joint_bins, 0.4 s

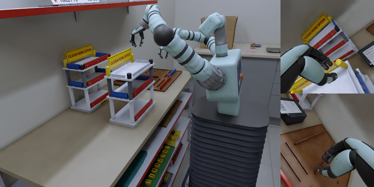R joints 80 87 -46 114 110 -87 61, 512 -257 1092, 0 -1 -100, 97 26 0, 18, tips 13 24 105, 18 55 106, 3 54 105. L joints 143 61 -92 90 134 -111 107, 513 151 1266, -1 -1 -100, -97 -26 1, 17, tips 13 -24 104, 18 -54 105, 4 -54 105. Torso joints 212. Base. Camera -95 1255 1507, 44 -80 -40, -88 -46 -5

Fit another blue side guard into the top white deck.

134 123 126 130 127 121 136 57 128 128 128 128 128 128 128 128 128 126 135 129 132 127 129 125 54 128 128 128 128 128 128 128 128 128 128 117 52 101
